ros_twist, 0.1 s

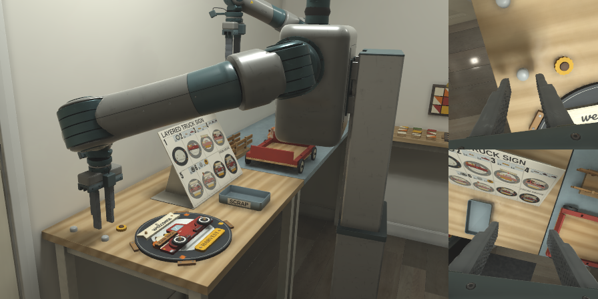R 434 -428 478, 0 0 -100, 0 -100 0, 75. L 606 204 62, 0 0 -100, -17 -98 0, 39. Base. Camera -116 1121 636, 33 -90 -29, -93 -36 2

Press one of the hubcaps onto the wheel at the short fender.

right_twist: {linear: {x: 0.000, y: 0.000, z: 0.000}, angular: {x: 0.00, y: 0.00, z: 0.00}}
right_gripper: {position: 0.075}
left_twist: {linear: {x: 0.000, y: 0.000, z: 0.000}, angular: {x: 0.00, y: 0.00, z: 0.00}}
left_gripper: {position: 0.039}
cmd_vel: {linear: {x: 0.000, y: 0.000}, angular: {z: 0.00}}
